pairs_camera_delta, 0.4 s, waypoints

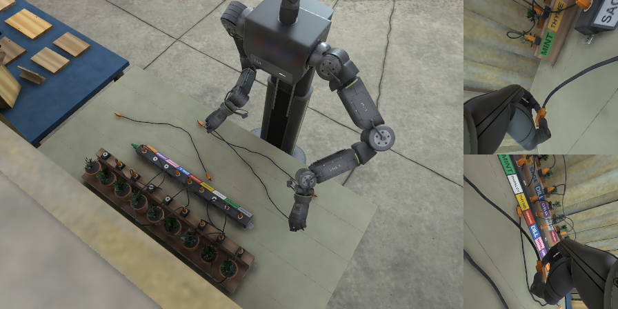R -96 -116 1485, -46 29 83, -54 65 -53, 3, tips 15 28 90, 15 50 91, 5 38 53, -8 35 47, -18 35 43. L 257 279 1264, 32 75 57, 60 -63 49, 3, tips 15 -28 90, 15 -50 91, 5 -38 53, -8 -35 47, -18 -35 43. Base. Camera 1314, 0 -50 -87

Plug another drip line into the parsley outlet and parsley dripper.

R: position x=-61 y=+5 z=-53 rotation rx=-16.1 ry=+11.0 rz=+4.9 grip=-3 thumb thumb_x=+1 thumb_y=+6 thumb_z=-3 index index_x=+1 index_y=-6 index_z=-2 middle middle_x=+0 middle_y=+0 middle_z=+0 ring ring_x=-1 ring_y=+0 ring_z=+0 little little_x=+0 little_y=-1 little_z=+0 | L: position x=-58 y=-31 z=-32 rotation rx=+3.8 ry=-18.3 rz=+1.9 grip=-3 thumb thumb_x=+0 thumb_y=-6 thumb_z=-3 index index_x=+1 index_y=+6 index_z=-3 middle middle_x=+0 middle_y=+1 middle_z=+1 ring ring_x=-1 ring_y=-1 ring_z=+0 little little_x=+0 little_y=+0 little_z=+0 | base forward=+0 left=+0 turn_left=+0.0
